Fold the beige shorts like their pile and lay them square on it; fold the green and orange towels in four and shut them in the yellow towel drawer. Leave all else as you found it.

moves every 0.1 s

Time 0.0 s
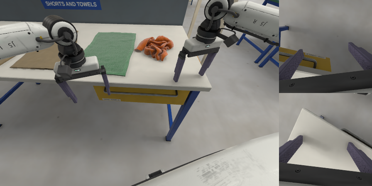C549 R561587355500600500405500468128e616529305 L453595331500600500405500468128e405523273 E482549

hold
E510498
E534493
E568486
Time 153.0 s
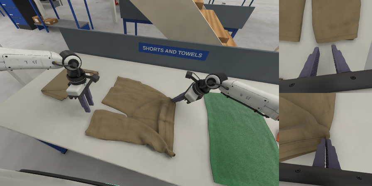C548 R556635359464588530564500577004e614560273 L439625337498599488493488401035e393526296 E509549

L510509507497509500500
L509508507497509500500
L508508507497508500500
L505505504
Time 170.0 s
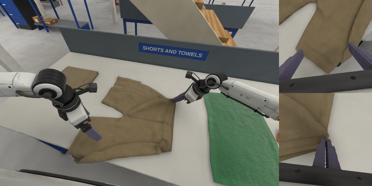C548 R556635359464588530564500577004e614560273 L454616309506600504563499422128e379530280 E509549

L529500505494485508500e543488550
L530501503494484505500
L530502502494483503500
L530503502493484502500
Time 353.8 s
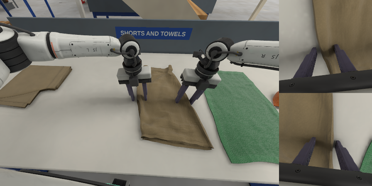C548 R556609336488599500599512496057e611522280 L504608340513599500599487496050e426530313 E509549

hold
hold
R500501500 L500501500
R500502500 L500502500
L500503500
R500503500500500501500
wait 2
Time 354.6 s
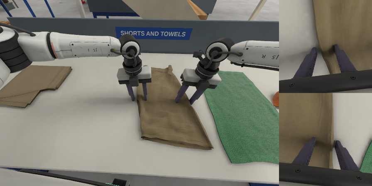C548 R557609336488599501599512496056e612522281 L504609340513599500599487496050e426530313 E509549

R499503500500500500495 L501503500499500500497
R498503500500500501500 L502503500499500499500
R497503500500500502490 L503503500500500498493
R496503500500500503500 L503503499
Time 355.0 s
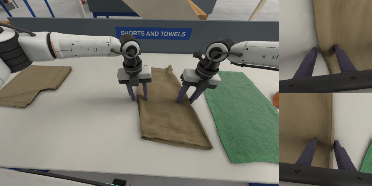C548 R556609336488599501599512495048e612522281 L504609340513599500599487496045e426531313 E509549

R495502500500500503495 L504503499500500497488
R494502500500500503500 L504502499
R494502500500500503493 L505502500499500497495
R494502500500500504500 L506502500499500496500
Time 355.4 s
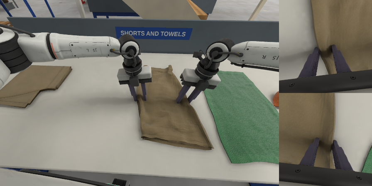C548 R555609336485599501599515495037e612522280 L505609340515599499599484496036e426531313 E509549

R495501501500500504495 L505502500500500496494
R495502501500500504500 L505503500500501496500
R496502501500500504495 L504502500500501497495
R496502501500499504500 L505502500
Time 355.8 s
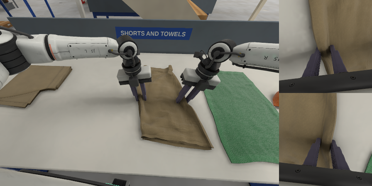C548 R554609336480598501598520496029e613523280 L506608340519598499598481496026e424532313 E509549

R497502500500500505495 L504502500500500499495
R496502501501500505500 L504502500
R497502500501500505494 L503502500500500499496
R496502500500500507500 L504502500
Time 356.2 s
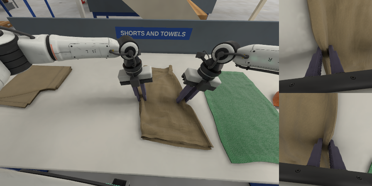C548 R553608336474596502596526496019e615525278 L507609340520598499598480496019e425532313 E509549

R496501500500500507491 L504502500500500500491
R495502500500500505491 L505502500500500500491
R496501501500500503495 L503501500500500499493
R498501501500500502495 L502502500500500499493
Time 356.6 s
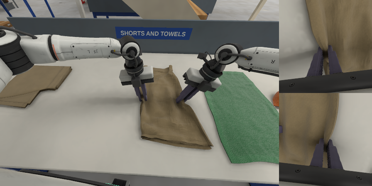C548 R551608336467595501594533496011e617527277 L509609340520598499598480496014e426532313 E509549

R499501501500500501495 L501502500500500500493
R500502500
hold
L500502500500500500494
L501502500500500500494
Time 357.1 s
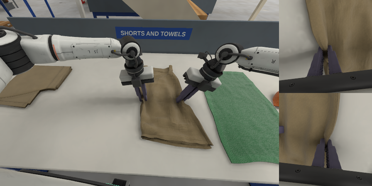C548 R551608336466594502594534496006e617527277 L509609340520598500598480496013e426532313 E509549

R501503499500500499490 L501502500499500500494
hold
hold
hold
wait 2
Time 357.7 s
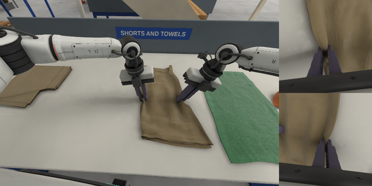C548 R551608336467594502594533496005e617527277 L509609340520598499598480496013e427532313 E509549

R502497500 L500498500
R502491500 L500494500
R501486500 L500491500
R500484500 L500490500
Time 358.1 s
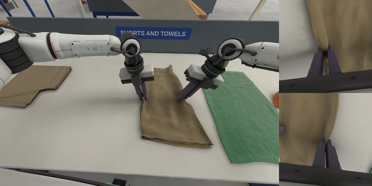C548 R551604336467594502594533496005e617526276 L509606340520598499598480496012e426531313 E509549

R500484500 L500490500
R500485500 L500490501
R500491500
R499497500 L500498500
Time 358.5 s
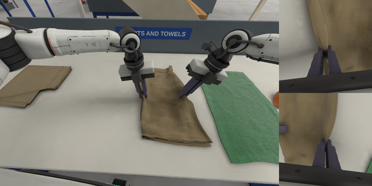C548 R551599336467594502594533496005e617523275 L509603340520598499598480496012e426530313 E509549

hold
R500500500
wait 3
L499501500
hold
hold
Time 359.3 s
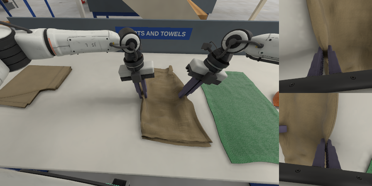C548 R551599336467594502594533496005e617523275 L509603340520598499598480496012e426530313 E509549

hold
R500500500500500504500
R499499500500500508500
R500499500501500511500
